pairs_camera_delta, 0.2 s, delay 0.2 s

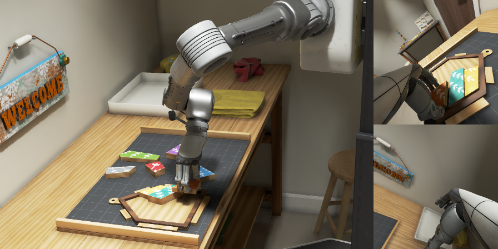R -52 -441 2009, 7 92 40, -88 -14 46, 104, tips 9 -10 133, 25 112 135, 7 113 135, -11 113 131. L 5 166 1695, 7 91 40, 29 -40 87, 45, tips 13 -18 134, 26 -79 135, 7 -79 135, -11 -47 60. Camera 890, -6 -92 -40

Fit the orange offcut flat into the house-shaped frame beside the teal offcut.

R: position x=+0 y=+0 z=+0 rotation rx=+0.0 ry=+0.0 rz=+0.1 | L: position x=-1 y=+4 z=+0 rotation rx=+0.3 ry=-0.2 rz=+0.3 grip=-15 thumb thumb_x=+1 thumb_y=-13 thumb_z=-2 index index_x=-1 index_y=+5 index_z=-1 middle middle_x=-1 middle_y=+6 middle_z=-1 ring ring_x=+0 ring_y=+1 ring_z=+1
